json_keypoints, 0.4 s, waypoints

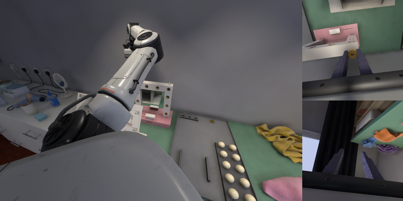R 527 -310 234, 78 -38 -50, 44 90 0, 56. L 309 725 321, 1 0 -100, -75 66 0, 26. Base. Head 65 33. Camera 108 81 567, 35 76 -55, 91 -42 0
{"right": {"points": [433.8, -264.1, 294.2, 510.6, -343.7, 234.2, 543.6, -275.6, 233.9]}, "left": {"points": [308.6, 724.5, 440.6, 291.8, 739.8, 320.5, 326.5, 709.2, 320.6]}, "base": [0.0, 0.0, 0.000], "head": [1.135, 0.577]}

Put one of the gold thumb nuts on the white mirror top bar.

{"right": {"points": [433.8, -264.2, 294.2, 510.6, -343.9, 234.2, 543.6, -275.7, 233.9]}, "left": {"points": [308.1, 724.6, 433.7, 301.3, 731.2, 313.6, 316.3, 717.9, 313.7]}, "head": [1.133, 0.577]}
